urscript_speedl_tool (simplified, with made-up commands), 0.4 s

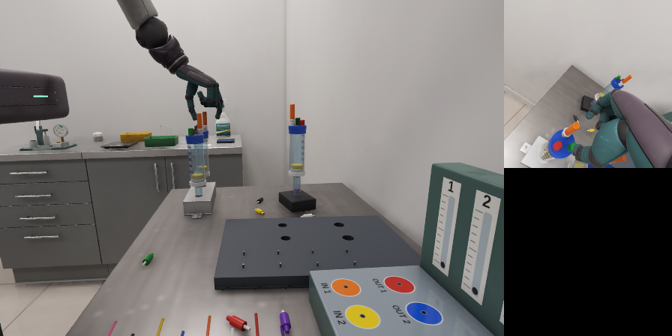R -126 42 820, 2 100 7, 100 -2 7, 29, tips 15 16 124, 15 77 125, 6 44 74, -10 40 66, -21 39 59. Base. Camera 290, -1 23 97, 100 3 0

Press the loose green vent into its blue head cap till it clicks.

speedl(in_tool([-0.001, 0.012, 0.010, 0.00, 0.00, 0.00]), a=5)
rq_move(178)
set_thumb([0.000, 0.000, 0.000])
set_index([0.000, 0.000, 0.000])
set_middle([0.000, 0.000, 0.000])
set_ring([0.000, 0.000, 0.000])
set_little([0.000, -0.001, 0.003])
set_base([0.000, 0.000, 0.000])
